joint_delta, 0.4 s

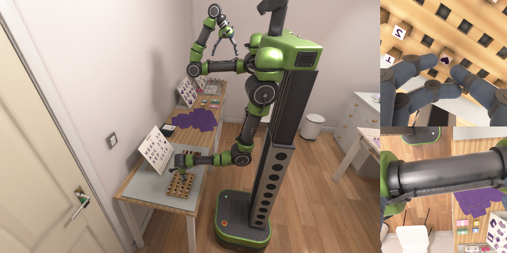R joints -2 78 129 -1 113 1, 266 -213 1587, 0 0 -100, 100 0 0, 126, tips 0 -75 146, 12 74 147, -12 74 147. L joints 8 0 85 34 -81 104, 458 221 861, -12 6 -99, 40 -91 -10, 0, tips 0 16 145, 12 -15 146, -12 12 128. Torso joints 790. Base. Camera 211 986 1831, 20 -81 -56, -98 -22 -3

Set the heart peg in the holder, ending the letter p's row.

L500506463503526482499t500500500i500499499m500500500 B500500500
